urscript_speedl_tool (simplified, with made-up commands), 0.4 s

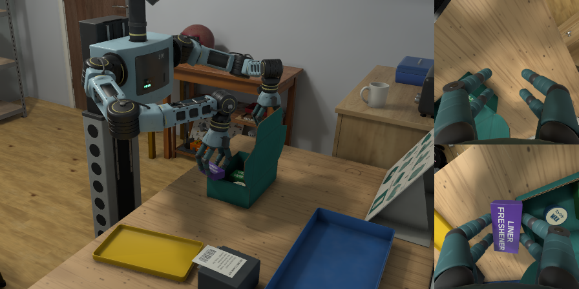R 1 675 1285, -14 99 -9, 78 17 60, 38, tips 19 -27 130, 19 28 131, -19 27 131, -19 -27 131. L 211 647 1606, 1 100 0, 93 -1 36, 44, tips 19 30 131, 19 -30 132, -19 -30 131, -19 30 131. Base. Camera 798, 1 42 91, 100 -3 0

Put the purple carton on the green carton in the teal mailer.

right: speedl(in_tool([0.022, 0.284, -0.040, 0.01, -0.10, -0.64]), a=5)
right: rq_move(202)
right: set_thumb([0.000, 0.000, 0.000])
right: set_index([0.000, 0.000, 0.000])
right: set_middle([0.000, 0.000, 0.000])
right: set_ring([0.000, 0.000, 0.000])
left: speedl(in_tool([0.001, 0.000, 0.000, 0.00, 0.00, 0.00]), a=5)
left: rq_move(154)
left: set_thumb([0.000, 0.000, 0.000])
left: set_index([0.000, 0.000, 0.000])
left: set_middle([0.000, 0.000, 0.000])
left: set_ring([0.000, 0.000, 0.000])
set_base([0.000, 0.000, 0.000])
